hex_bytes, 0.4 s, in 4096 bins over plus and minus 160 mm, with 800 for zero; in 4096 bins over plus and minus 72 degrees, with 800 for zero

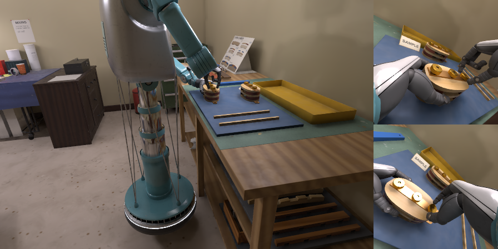R 123 313 1159, 0 100 0, 100 0 7, 17, tips 15 25 124, 15 70 126, 6 44 67. L 114 365 1230, 10 31 -95, -99 -6 -13, 70, tips 16 -4 125, 22 -91 125, 5 -88 125. Base. Camera 1266, -2 41 91, 100 5 0

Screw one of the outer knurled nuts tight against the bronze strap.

7FA7E77C17FF800595D0A7FF7F380080080080080180482D8008008008008008006C9800800800800800800800800800800800800
